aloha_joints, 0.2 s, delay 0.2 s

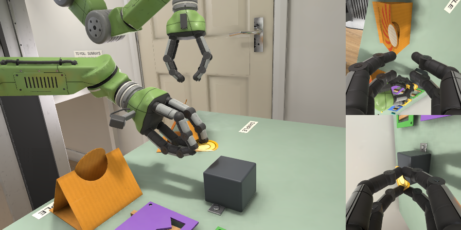R joints -26 -38 31 89 107 56 58, 478 -177 894, 83 -30 -47, -44 16 -88, 0, tips 18 -7 146, 18 4 147, -18 5 146, -18 -5 147. L joints -19 -15 50 84 135 146 -27, 430 19 979, 3 -24 -97, 99 12 0, 24, tips 19 20 147, 18 -20 147, -18 -19 147, -18 19 147. Torso joints 803. Base. Camera 585 -640 1114, -28 90 -32, 96 26 -9
[-0.330, -0.269, 0.865, 1.471, 2.360, 2.544, -0.469, 0.19, 0.019, 0.020, 0.147, 0.018, -0.020, 0.147, -0.018, -0.019, 0.147, -0.018, 0.019, 0.147, -0.458, -0.658, 0.547, 1.555, 1.861, 0.977, 1.018, 0.00, 0.018, -0.007, 0.146, 0.018, 0.004, 0.147, -0.018, 0.005, 0.146, -0.018, -0.005, 0.147, 0.803, 0.000, 0.000, 0.000]

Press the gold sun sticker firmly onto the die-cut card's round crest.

[-0.330, -0.270, 0.866, 1.472, 2.359, 2.545, -0.470, 0.19, 0.019, 0.020, 0.147, 0.018, -0.020, 0.147, -0.018, -0.020, 0.147, -0.018, 0.020, 0.147, -0.458, -0.659, 0.548, 1.557, 1.859, 0.978, 1.019, 0.00, 0.019, 0.009, 0.137, 0.018, -0.022, 0.130, -0.018, -0.019, 0.132, -0.018, 0.021, 0.130, 0.803, 0.001, 0.000, 0.000]
